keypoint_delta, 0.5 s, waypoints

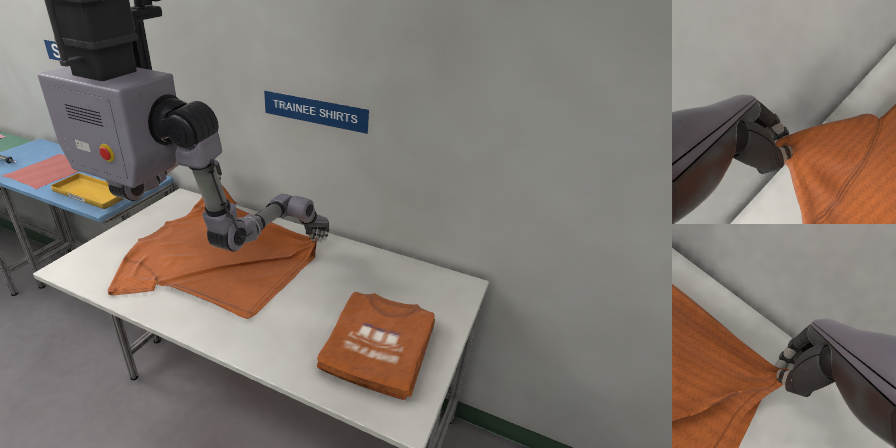R -67 1021 1514, 1 100 1, 46 -1 89, 0, tips 14 45 121, 21 58 125, 5 59 125, -11 53 122, -30 54 109. L -501 942 1819, 7 99 8, -69 10 -71, 0, tips 16 -44 122, 22 -59 125, 5 -58 125, -11 -53 122, -30 -55 109. Base. Camera 1900, 1 53 85, 100 -2 0

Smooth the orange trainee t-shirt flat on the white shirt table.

R491509485507501512507499512t505521489i499485494m500491496r500501500l500500500 L478492459505500507503499509t503478489i499515494m500507496r500500500l500500500
